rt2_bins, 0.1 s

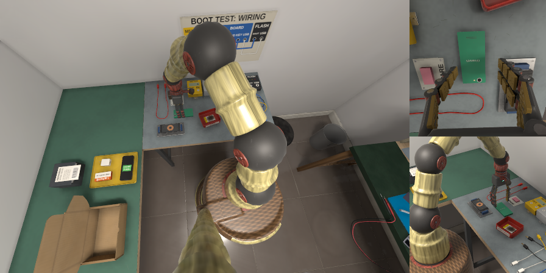R 570 195 67, -1 0 -100, -99 13 1, 80. Camera 35 180 878, 37 -10 -92, -24 -97 0

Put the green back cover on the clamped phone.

0 130 126 125 128 128 128 101
